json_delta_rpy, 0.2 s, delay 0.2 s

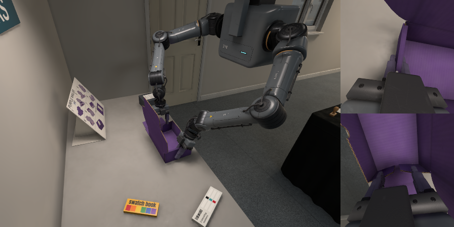R 462 -120 87, 1 11 -99, 100 -2 1, 70. L 475 113 32, 53 -1 -85, -3 -100 0, 13. Base. Camera 834 718 760, -38 -74 -55, -89 45 2

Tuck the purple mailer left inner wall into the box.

{"right": {"position": {"x": -0.4, "y": -26.2, "z": 11.9}, "rotation": {"roll": -0.6, "pitch": 0.9, "yaw": -9.8}, "grip": 0.67}, "left": {"position": {"x": 0.3, "y": 0.1, "z": -5.1}, "rotation": {"roll": 0.0, "pitch": 0.0, "yaw": 0.1}, "grip": 0.12}}
